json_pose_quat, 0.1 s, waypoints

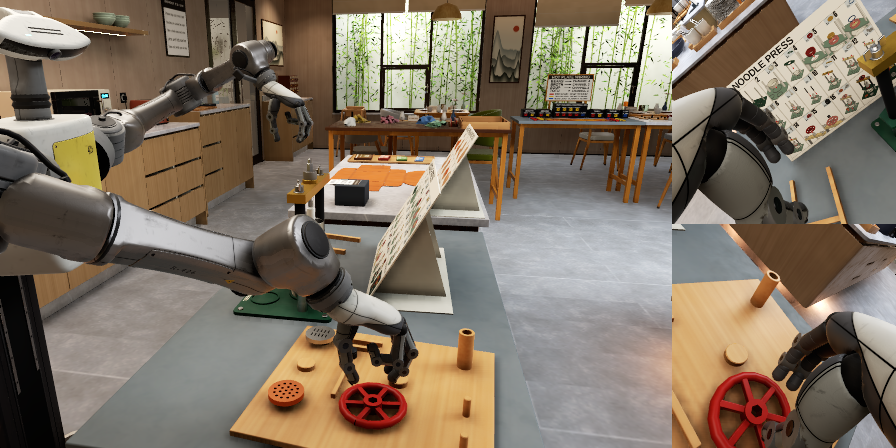R 639 -428 78, 1 2 -100, 100 6 1, 40, tips 14 22 134, 26 79 135, 6 79 136, -11 43 71. L 553 302 333, 0 0 -100, -94 34 0, 49, tips 13 -18 134, 25 -83 136, 7 -84 135, -11 -43 71. Base. Camera 508 -1041 492, 12 95 -29, 99 -13 -1
{"right": {"position": [0.639, -0.428, 0.078], "rotation": [0.004, -0.684, -0.729, -0.011], "gripper": 0.040, "thumb": [0.014, 0.022, 0.134], "index": [0.026, 0.079, 0.135], "middle": [0.006, 0.079, 0.136], "ring": [-0.011, 0.043, 0.071]}, "left": {"position": [0.553, 0.302, 0.333], "rotation": [0.002, -0.576, 0.817, 0.000], "gripper": 0.049, "thumb": [0.013, -0.018, 0.134], "index": [0.025, -0.083, 0.136], "middle": [0.007, -0.084, 0.135], "ring": [-0.011, -0.043, 0.071]}, "base": [0.000, 0.000, 0.000]}

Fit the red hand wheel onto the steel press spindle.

{"right": {"position": [0.641, -0.430, 0.074], "rotation": [0.001, -0.684, -0.730, -0.013], "thumb": [0.013, 0.023, 0.134], "ring": [-0.011, 0.044, 0.071]}, "left": {"position": [0.553, 0.303, 0.333], "middle": [0.008, -0.085, 0.135], "ring": [-0.011, -0.044, 0.070]}, "base": [0.000, 0.000, -0.001]}
